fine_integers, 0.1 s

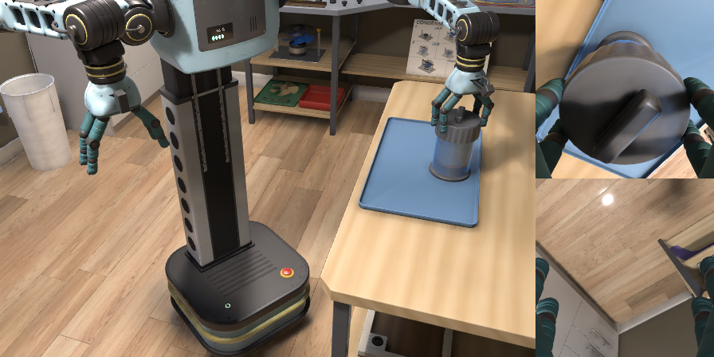R 407 -416 290, 0 0 -100, 0 100 0, 112, tips 19 -66 131, 19 66 131, -19 66 131, -19 -66 131. L 555 329 146, 0 0 -100, -39 -92 0, 84, tips 20 50 131, 19 -50 131, -19 -52 132, -19 52 132. Base. Camera 1186 -647 752, -68 46 -57, 58 81 -4
40656,-41569,29028,9,-31413,-42,11170,1860,-6585,13116,1857,6569,13121,-1857,6569,13121,-1857,-6570,13121,55486,32863,14605,-30762,6299,1,8378,2014,4956,13095,1857,-5042,13132,-1857,-5173,13158,-1857,5191,13198,0,0,0

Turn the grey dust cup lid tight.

40826,-41445,29044,10,-31407,-4,11170,1860,-6583,13117,1857,6567,13123,-1857,6567,13123,-1857,-6567,13123,55256,33045,13095,-27952,14287,206,6914,1903,1936,12893,1857,-401,12403,-1857,-450,12512,-1857,548,12582,-6,6,2
